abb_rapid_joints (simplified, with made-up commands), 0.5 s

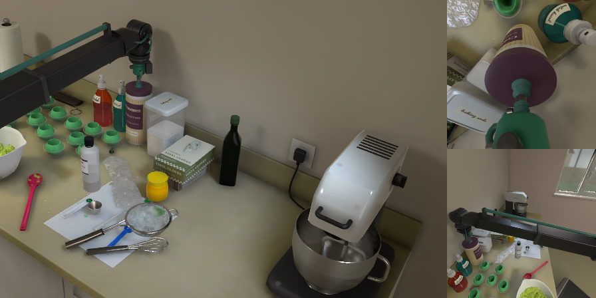R joints -43 97 285 272 0 -97 32, 805 699 200, 0 0 -100, -18 98 0, 40. Torso joints 615. Camera 654 -818 948, 25 81 -54, 97 -23 9
MoveAbsJ [-42.8,96.9,284.8,271.5,-0.2,-96.8,32.3], v10, fine, tool0;
g_MoveTo 40.0;
Set_torso [614.5];

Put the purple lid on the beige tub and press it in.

MoveAbsJ [-42.8,97.2,285.1,271.9,-0.2,-97.1,32.3], v10, fine, tool0;
